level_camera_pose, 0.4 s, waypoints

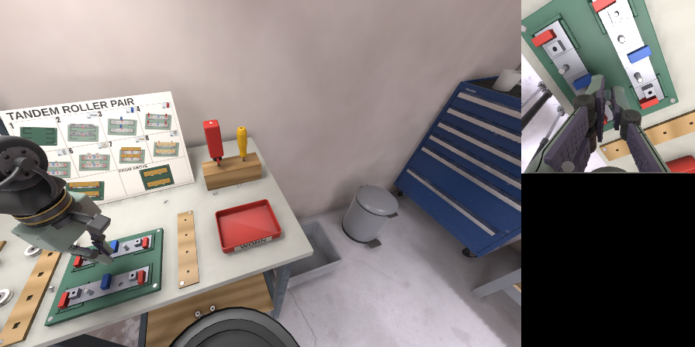R -333 399 188, -1 100 0, 16 0 99, 7. Base. Head -18 43. Camera 487, 0 68 74, 100 0 0
R417600297499600500516500599007 B500500500 E500500

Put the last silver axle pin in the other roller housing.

R422602287500600500471501596000 E501500
